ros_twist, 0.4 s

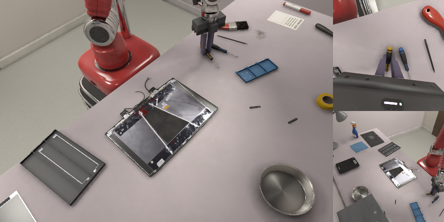R 343 284 17, -1 0 -100, 39 92 0, 17. Camera 798 -412 720, -43 39 -82, 74 67 -6

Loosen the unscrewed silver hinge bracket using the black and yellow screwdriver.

twist: {linear: {x: 0.000, y: 0.000, z: -0.005}, angular: {x: 0.00, y: 0.00, z: 0.00}}
gripper: {position: 0.030}
